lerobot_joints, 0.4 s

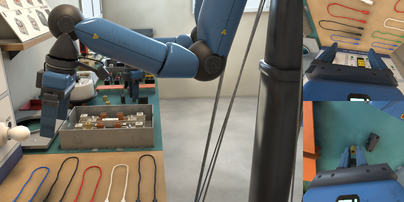R joints 26 -2 90 0 -87 -55, 384 -362 29, 0 0 -100, -49 87 0, 21. L joints 11 10 106 0 -101 -11, 526 305 203, 24 5 -97, -1 100 5, 94. Torso joints 845. Base. Camera 303 926 475, 0 -94 -35, -100 1 -3
{"right_j1.pos": 25.8, "right_j2.pos": -2.4, "right_j3.pos": 89.6, "right_j4.pos": 0.0, "right_j5.pos": -87.1, "right_j6.pos": -55.4, "right_grip.pos": 22, "left_j1.pos": 11.4, "left_j2.pos": 9.5, "left_j3.pos": 105.7, "left_j4.pos": 0.0, "left_j5.pos": -101.0, "left_j6.pos": -11.3, "left_grip.pos": 100, "t1.pos": 845.0, "forward.pos": 0.0, "left.pos": 0.0, "turn_left.pos": 0.0}

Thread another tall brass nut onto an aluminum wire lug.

{"right_j1.pos": 25.7, "right_j2.pos": -2.6, "right_j3.pos": 90.6, "right_j4.pos": 0.0, "right_j5.pos": -87.9, "right_j6.pos": -56.1, "right_grip.pos": 0, "left_j1.pos": 11.4, "left_j2.pos": 9.5, "left_j3.pos": 105.7, "left_j4.pos": 0.0, "left_j5.pos": -101.0, "left_j6.pos": -11.3, "left_grip.pos": 100, "t1.pos": 845.1, "forward.pos": -0.1, "left.pos": -0.2, "turn_left.pos": 0.0}
